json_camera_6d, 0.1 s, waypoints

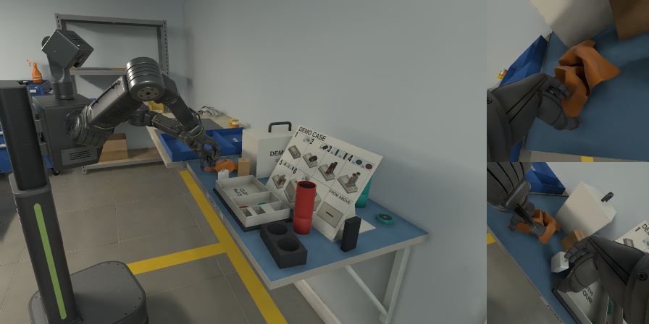R -146 -15 1231, -3 93 36, 77 -21 60, 44, tips 13 11 104, 18 67 105, 4 68 105, -10 68 102, -23 70 91. L -173 27 1440, -3 93 36, -69 24 -68, 44, tips 13 -11 104, 18 -68 105, 3 -68 105, -10 -68 102, -24 -70 91. Base. Camera 1357, 3 -93 -36
{"right": {"position": [-0.146, -0.015, 1.231], "rotation": [-0.632, -0.297, 0.716, 0.774, -0.205, 0.599], "gripper": 0.044, "thumb": [0.013, 0.011, 0.104], "index": [0.018, 0.067, 0.105], "middle": [0.004, 0.068, 0.105], "ring": [-0.010, 0.068, 0.102], "little": [-0.023, 0.070, 0.091]}, "left": {"position": [-0.173, 0.027, 1.440], "rotation": [0.724, 0.267, -0.636, -0.690, 0.243, -0.682], "gripper": 0.044, "thumb": [0.013, -0.011, 0.104], "index": [0.018, -0.068, 0.105], "middle": [0.003, -0.068, 0.105], "ring": [-0.010, -0.068, 0.102], "little": [-0.024, -0.070, 0.091]}, "base": [0.000, 0.000, 0.000]}

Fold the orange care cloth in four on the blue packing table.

{"right": {"position": [-0.145, -0.014, 1.232], "rotation": [-0.632, -0.299, 0.716, 0.775, -0.205, 0.598], "gripper": 0.045, "thumb": [0.013, 0.010, 0.104], "index": [0.018, 0.067, 0.105], "middle": [0.004, 0.068, 0.105], "ring": [-0.010, 0.068, 0.102], "little": [-0.023, 0.071, 0.092]}, "left": {"position": [-0.173, 0.027, 1.440], "rotation": [0.723, 0.265, -0.638, -0.691, 0.242, -0.681], "gripper": 0.044, "thumb": [0.013, -0.012, 0.104], "index": [0.018, -0.068, 0.105], "middle": [0.003, -0.067, 0.106], "ring": [-0.010, -0.068, 0.102], "little": [-0.023, -0.070, 0.092]}, "base": [0.000, 0.000, 0.000]}
